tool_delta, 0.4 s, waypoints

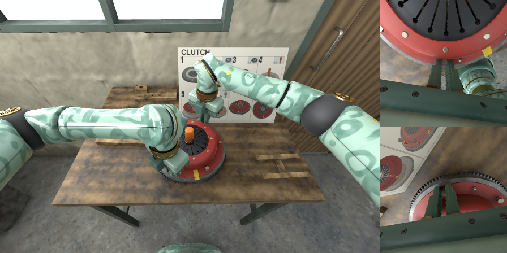R 53 433 389, 0 100 0, 78 0 -62, 9. L -58 433 193, 0 100 0, 76 0 -65, 9. Base. Head 0 50. Camera 513, 0 77 64, 100 0 0

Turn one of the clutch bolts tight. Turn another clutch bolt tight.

R500500500501501500515 L499501499500500500515 B500500500
